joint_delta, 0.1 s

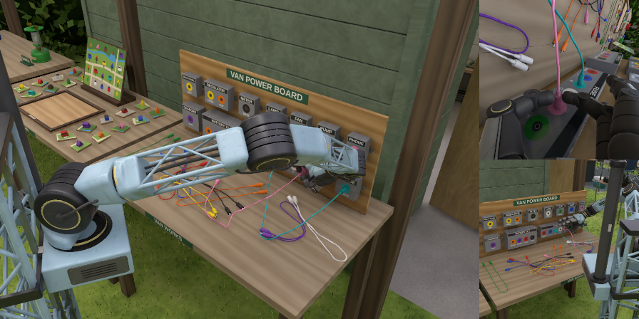R joints 22 68 41 73 16 62 -122, 819 219 109, -22 77 -60, -30 53 79, 11, tips 0 -20 157, 30 95 176, 0 15 161, -30 95 176. Torso joints 533. Base. Camera 178 -888 985, 29 79 -54, 94 -34 1

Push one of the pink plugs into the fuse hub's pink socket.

R539472508570502478482511t500495501i500520489m500505499r500520488 B500500500
